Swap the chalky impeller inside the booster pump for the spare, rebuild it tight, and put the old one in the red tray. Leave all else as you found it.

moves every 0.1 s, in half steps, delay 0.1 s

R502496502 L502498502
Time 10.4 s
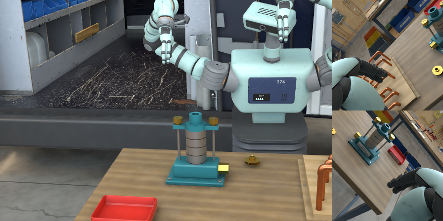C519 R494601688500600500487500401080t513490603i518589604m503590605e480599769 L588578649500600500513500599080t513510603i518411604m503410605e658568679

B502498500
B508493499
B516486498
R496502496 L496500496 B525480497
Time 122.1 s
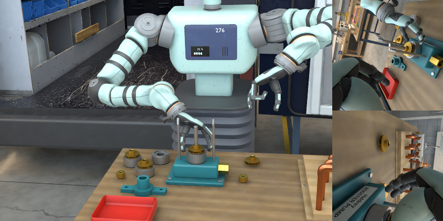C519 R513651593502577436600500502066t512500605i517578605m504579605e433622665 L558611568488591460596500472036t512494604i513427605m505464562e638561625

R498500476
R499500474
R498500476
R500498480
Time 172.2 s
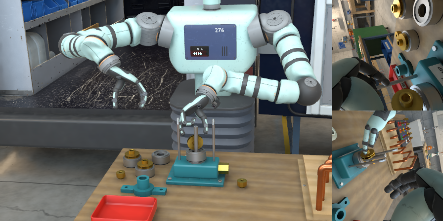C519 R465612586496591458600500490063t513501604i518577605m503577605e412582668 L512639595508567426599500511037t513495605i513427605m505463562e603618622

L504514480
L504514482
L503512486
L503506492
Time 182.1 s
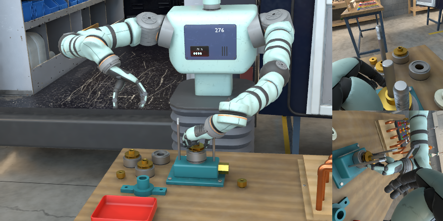C519 R465612586496591458600500490063t513501604i518577605m503577605e412581669 L512645583501581559600499498025t511487604i512436605m505462552e576601615

L504506504
L504504504
hold
L504502504
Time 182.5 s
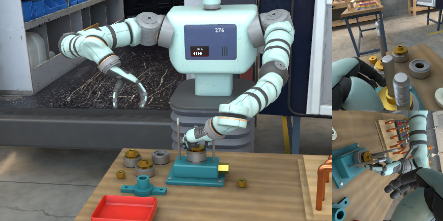C519 R465612585496591458600500490063t513501604i518577605m503577605e412581669 L512646583501581559600500499025t513488604i512437605m505462552e575601615

hold
hold
L504492504
L503486506
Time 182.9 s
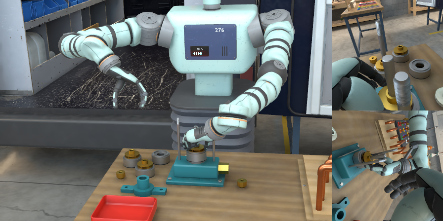C519 R465612586496591458600500490063t513501604i518577605m503577605e412582668 L512646583501581559600500498025t514488604i512437605m505462552e574601615

L504488504t500479496i503519496
hold
hold
hold
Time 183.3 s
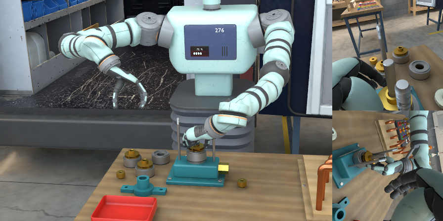C519 R465612585496591458600500490063t513501604i518577605m503577605e412581669 L512645583501581559600499498025t512487604i513436605m505462552e576601615

L502500504
L502504504
L504502504
hold
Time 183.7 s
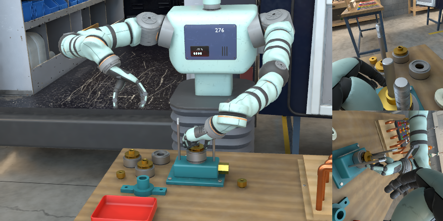C519 R465612585496591458600500490063t513501604i518577605m503577605e412581669 L512646583501581559600499499025t512487604i513436605m505462552e575601615

hold
R506508505504514496500t500497500i500504500m500504500 Lt501490499i501510499
R511518507507530493500 L502498504500500502500t500499500i500501500
R513520507507534493500t500497500 Lt500501500i500499500
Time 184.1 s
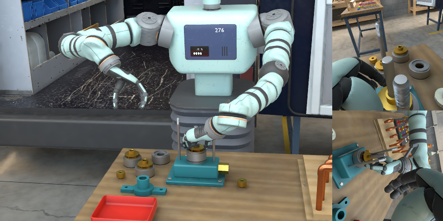C519 R465613586495591459599499486064t513501604i518578605m503577605e411582669 L512646583501581559600499498026t512488604i513436605m505462552e575601615

R511522507509532493500 L504496504t500501500i500498500
R511522507509534491500 Lt500501500i500498500
R511522507507534493500 L504494504t500502500i500497500
R511522507507534493500 L502474504t500505500i500495500m500501504
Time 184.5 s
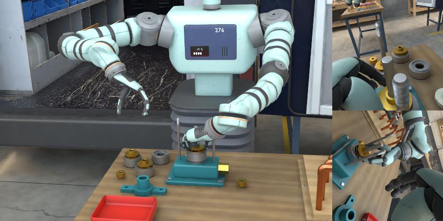C519 R467619587491594467591494460070t512498604i518581605m503580605e410582671 L512646583501581559600500498029t512490604i513434605m505462552e575601615

R511520507507534491500 L502452502t501504500m500501505
R513522507507532491500 L502438500t501502500m500500505
R511522507509532493500 L504432500t501500500m500500505
R511522507509534493500 L502430502i500499500m500500505
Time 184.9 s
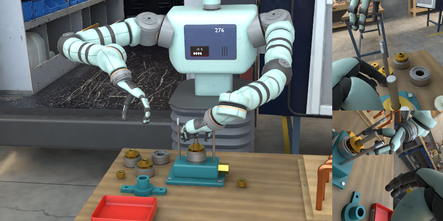C519 R469624588490596475578492438070t512498604i518581605m503580605e410583671 L512638583501581559600500499035t512494605i513429605m505463557e578599613

R512522505507534491500 L502428500
R510522505507534491500 L502428500
R509522507509534493500 L504430500498502500500m500500501
R509522507509534493500 L516436498492504501500
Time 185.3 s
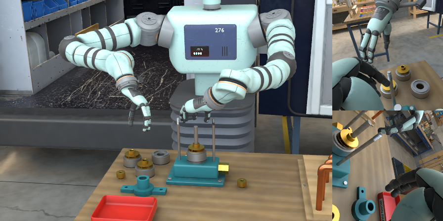C519 R471630590491598484558492419070t512498604i518581605m503580605e411586670 L512622582501581559600500499035t512493604i513429605m505463562e580593611

R508522505507534493500 L531444495483504504500
R508524505507534491500 L543462492475504506500
R508524505509534491500 L551480491469506505500
R506524503509532493500 L551492491469508505500
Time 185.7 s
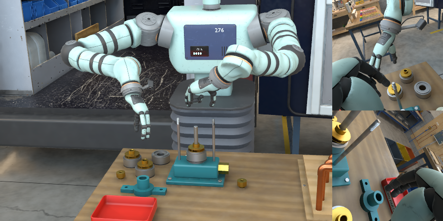C519 R472636591494600492535494406070t512498604i518581605m503580605e413589668 L517611580501588548600502496035t512493604i513428605m505463562e588589609

R504526502507532493500 L551496491469508505500
R504540502507526495500 L551498491467508505500
R502552502504518496500 L549498491468508503500
R502552504502510498500 L549498491470506503500
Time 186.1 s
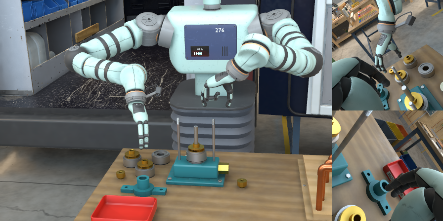C519 R473644591499600499512499401070t512498604i518581605m503580605e416594666 L528611577499597525599504489035t512493604i513428605m505463562e601591610

R502544504 L551496491469506505500
R502524502 L551498491469508505500
L551500489469508505500e538526518
L551500489469508505500e536528520
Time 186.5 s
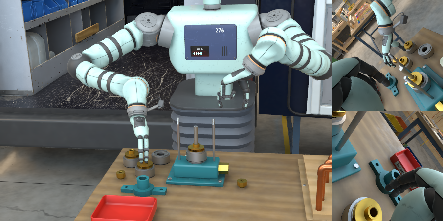C519 R473654591500600500507500400070t512498604i518581605m503580605e418600666 L541611573496600497598503482035t512493604i513428605m505463562e614597615

L549498491467508505500e538526520
L549498491467506505500e538526522
L549500491470506503500
L547500491472506503500
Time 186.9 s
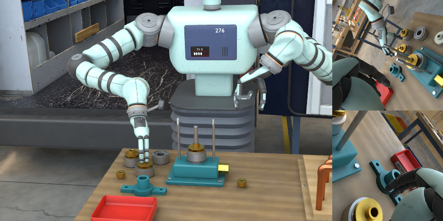C519 R473654591500600500507500400070t512498604i518581605m503580605e418600666 L552611570492596473597502476035t512493604i513428605m505463562e624603620

L541500492476506504500
L522500498486504503500
L506498501
R500498502
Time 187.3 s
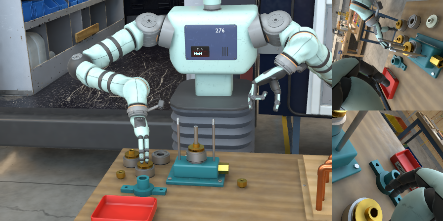C519 R473653591500600500507500400070t512498604i518581605m503580605e418600666 L559611568488591459596500473035t512493604i513428605m505463562e628606624

hold
hold
hold
L500498504
R500496502 L498498504
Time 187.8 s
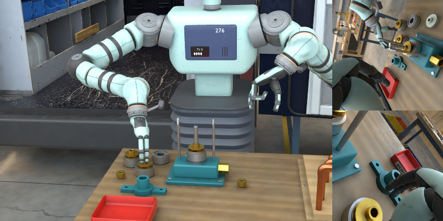C519 R473654591500600500507500400070t512498604i518581605m503580605e418601666 L559612568488591460596500473035t512493604i513428605m505463562e628606624

R500496502 L498498502
hold
hold
hold
L490504523494500501500t500495500i500505500
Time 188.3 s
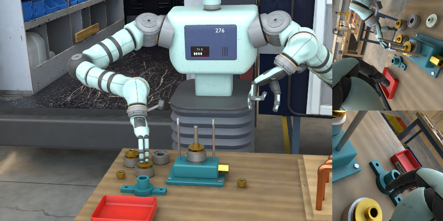C519 R473653591500600500507500400070t512498604i518581605m503580605e418600666 L558612568488591460596500473035t512493604i513428605m505463562e627606623

L479514546490498501500t500489500i500511500
L467522565488496503500t500497500i500503500
L460528578485496505500t501490499i501509499m500500498e501556534
L455532586483498504500t500498500i500503500m500500501e494562540
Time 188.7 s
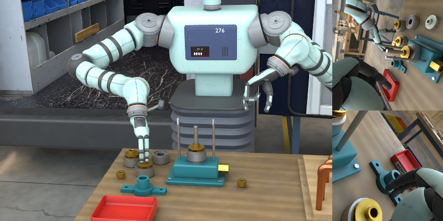C519 R473653591500600500507500400070t512498604i518581605m503580605e418600666 L554615576488588453597499474024t512487605i513436606m505463562e629611627

L453534586481498504500t500497500i500504500m500500501e488560539
L448540577483498504500t500498500i500503500m500500501e476562538
L441546567483496504500t501489498i501511498m500500498e462568540
L433550552483496504500t500499500i500502500m499500500e448570543
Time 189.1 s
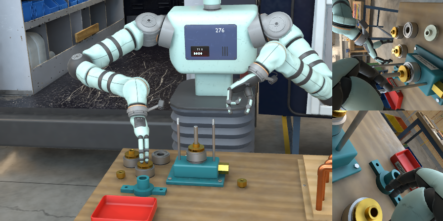C519 R473653591500600500507500400070t512498604i518581605m503580605e418600666 L543623594487580442597499477019t513483604i513440605m505463562e626625636

L428556537481498504500i499497500m500500501
L425560527481498504500m500500501
L426562517483496504500
L436566498487496505500
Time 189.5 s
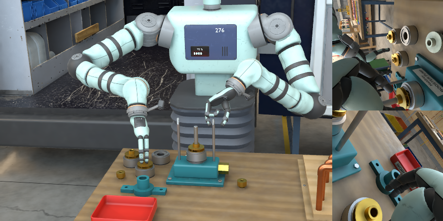C519 R473653591500600500507500400070t512498604i518581605m503580605e418600666 L527636602486571431598499480017t513481604i513441605m505464562e614640647

L450568479490498503500
L469556467
L488540461
L497522470
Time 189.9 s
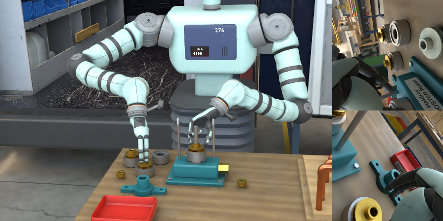C519 R473653591500600500507500400070t512498604i518581605m503580605e418600666 L515650598486566426598500482018t513482604i513439605m505463562e606645652

L502506482
L501498490
L501498494
L501498494
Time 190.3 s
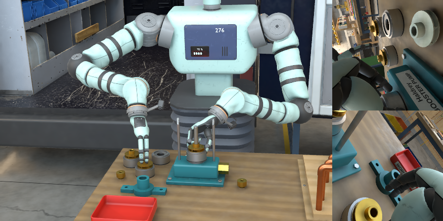C519 R473653591500600500507500400070t512498604i518581605m503580605e418600666 L514653593486565426598500481018t513482604i513439605m505463562e606643649

L501496494
L500496496
hold
R502496502
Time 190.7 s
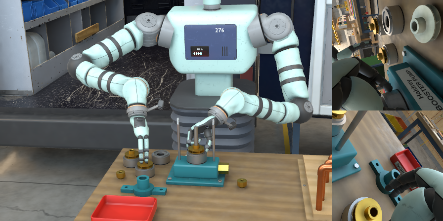C519 R473653591500600500507500400070t512498604i518581605m503580605e418600666 L514653592486565426598500481018t513482604i513439605m505463562e605643648

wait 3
L502498500
hold
L502498500
hold
hold
L505492515t500505500i501495500
L511486529t500506500i501494500
L534472538t500505500i500495500e524506520
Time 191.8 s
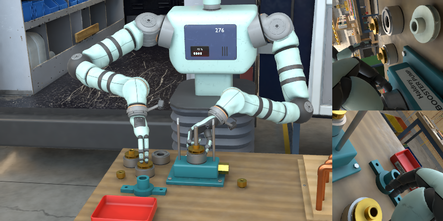C519 R473653591500600500507500400070t512498604i518581605m503580605e418600666 L514653593486565426598500481019t513483604i513438605m505463562e606643649

L561458536t500502500i500499500e546500519
L580452520504502498500e566482500
L592452501510502497500e580462484
L596448487517502496500e583444470
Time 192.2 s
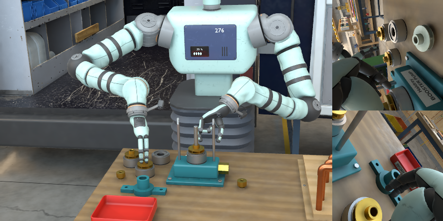C519 R473653592500600500507500400070t512498604i518581605m503580605e418600666 L526645599486566427598500481026t513487604i513434605m505463562e616643652

L591444477520504496500e580430460
Re500494498 L576438459521504494500e565418448
R500500502 L562434442521504494500e544412440
R500512502 L547432428523504494500e520414436
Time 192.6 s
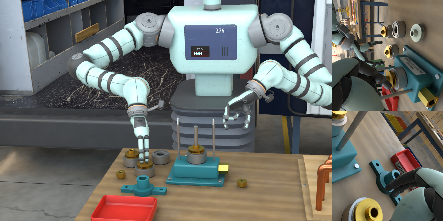C519 R473653591500600500507500400070t512498604i518581605m503580605e418600666 L545634594486576437598499478026t513487604i513435605m505463562e633628644

R500528502 L536432421521504494500e500420436
R500534502 L530430421520504496500e490424439
R498536502 L530434425520504496500e481432446
R500534504 L524446440515504495500
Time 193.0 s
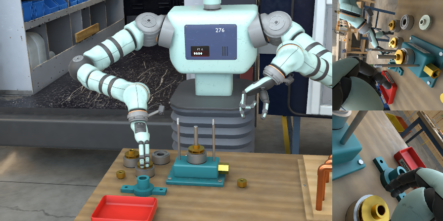C519 R473659591500600500507500400070t512498604i518581605m503580605e419603666 L554620578488586451597500475026t513487604i513435605m505463562e635610630

R502526504 L516462459510502497500
R500514504 L510478481
hold
hold
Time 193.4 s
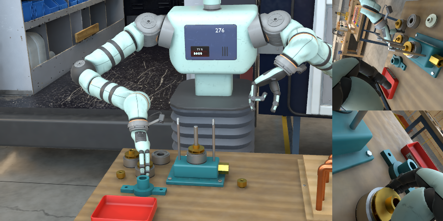C519 R473665591500600500507500400070t512498604i518581605m503580605e420606667 L558612568488591460596500473026t513487604i513435605m505463562e631600624

hold
hold
hold
L498498502
L498498504
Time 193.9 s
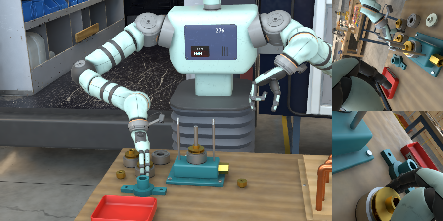C519 R473665591500600500507500400070t512498604i518581605m503580605e420606667 L558612567489591459596500473026t513487604i513435605m505463562e631601624

hold
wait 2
Rt500506500i500495500m500495500
Rt500512500i500489500m500489500
Rt500506500i500496500m500496500
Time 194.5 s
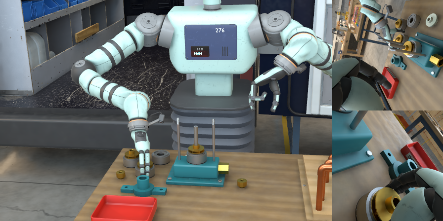C519 R473665591500600500507500400068t513499604i518580605m503580605e420606667 L558612568489591459596500473026t513487604i513435605m505463562e631601624

Rt500506500i500497500m500499500
Rt501511500i500494500m500498499
Rt501518499i500489500m500495499
R500494500
R500478500t501518498i499487499m500493499
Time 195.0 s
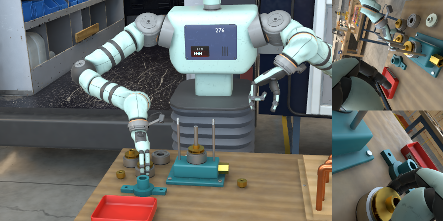C519 R473665591500600500507500400054t513507605i518573606m503574605e420606667 L558612568489591459596500473026t513487604i513435605m505463562e631601624

R502456502
R502430502
R504412502
R510404501
